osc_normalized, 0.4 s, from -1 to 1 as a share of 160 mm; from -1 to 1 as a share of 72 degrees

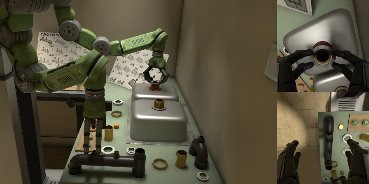R 314 -335 177, 0 0 -100, 0 100 0, 126, tips 18 -74 147, 18 74 147, -18 74 147, -18 -74 147. L 567 252 168, 0 0 -100, 91 -42 1, 49, tips 19 32 133, 18 -33 134, -18 -32 134, -18 32 134. Base. Camera 422 -1030 637, 4 92 -38, 100 -2 5

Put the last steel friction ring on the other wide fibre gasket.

[0.000, 0.000, 0.000, 0.000, 0.000, 0.000, -1.00, 0.000, 0.000, 0.000, 0.000, 0.000, 0.000, 0.000, 0.000, 0.000, 0.000, 0.000, 0.000, 0.002, -0.002, -0.137, 0.000, 0.000, 0.000, 0.46, 0.000, 0.000, 0.000, 0.000, 0.000, 0.000, 0.000, 0.000, 0.000, 0.000, 0.000, 0.000, 0.000, 0.000, 0.000]
